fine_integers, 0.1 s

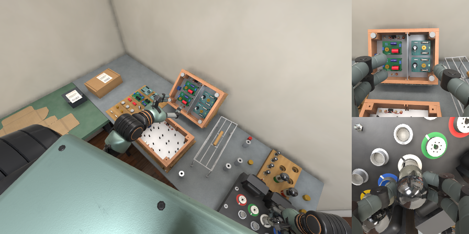R 273 -351 952, 2 0 -100, 82 58 2, 30, tips 0 -24 143, 12 23 146, -12 23 145. L 469 221 1193, 91 -20 -38, -25 -96 -10, 59, tips 0 39 146, 12 -37 147, -12 -37 147. Base. Camera 111 33 1682, 51 24 -83, 43 -90 0
27255,-35063,95197,14378,27710,180,2976,0,-2361,14313,1151,2300,14566,-1152,2349,14545,46853,22094,119309,25248,-4094,17215,5917,0,3878,14551,1152,-3749,14685,-1152,-3749,14685,0,0,0

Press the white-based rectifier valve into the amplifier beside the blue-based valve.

27076,-35079,93768,14497,27754,203,1488,0,1467,12192,1151,-1041,13047,-1151,-810,13188,46979,21988,119310,25262,-4101,17202,5949,0,3882,14622,1151,-3783,14689,-1152,-3784,14689,7,4,4
